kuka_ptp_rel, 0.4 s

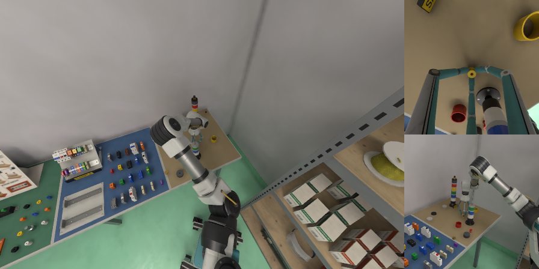R joints 138 18 112 111 58 49 -69, 353 -648 23, 0 0 -100, -78 63 0, 16, tips 0 -14 198, 13 7 199, -13 8 199. Torso joints 233. Base. Head -74 53. Camera 131 -81 947, 17 -57 -80, -96 -28 0

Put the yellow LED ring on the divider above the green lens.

PTP_REL {A1 2.38, A2 -6.12, A3 -8.11, A4 -2.57, A5 -4.78, A6 11.15, A7 10.31}
GRIP(1.0)
